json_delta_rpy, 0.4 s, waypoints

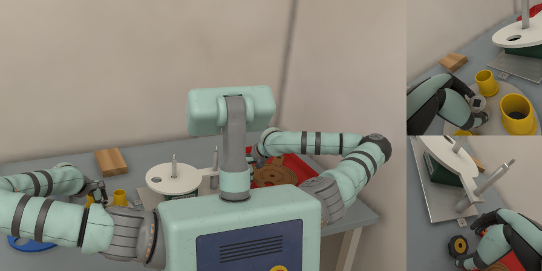R 505 -204 50, 0 0 -100, 83 56 0, 51, tips 13 8 105, 20 71 105, 5 72 105. L 481 251 39, -8 -37 -93, -97 23 -1, 14, tips 12 -22 104, 12 -59 105, 5 -37 60. Base. Camera -572 301 812, 84 -28 -45, -29 -95 5

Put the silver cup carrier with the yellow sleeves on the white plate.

{"right": {"position": {"x": 0.1, "y": 0.0, "z": 1.1}, "grip": 0.64, "thumb": {"thumb_x": -0.1, "thumb_y": 0.4, "thumb_z": 0.0}, "index": {"index_x": -0.1, "index_y": 0.7, "index_z": 0.0}, "middle": {"middle_x": -0.1, "middle_y": 0.4, "middle_z": 0.0}}, "left": {"position": {"x": 0.8, "y": 0.8, "z": 3.4}, "rotation": {"roll": 0.6, "pitch": -0.2, "yaw": -0.5}, "grip": 0.00, "thumb": {"thumb_x": 6.1, "thumb_y": -39.7, "thumb_z": -21.1}, "index": {"index_x": 7.7, "index_y": 40.7, "index_z": -22.9}, "middle": {"middle_x": 0.0, "middle_y": 0.0, "middle_z": -4.6}}, "base": {"forward": 0.1, "left": 0.5, "turn_left": 0.0}}
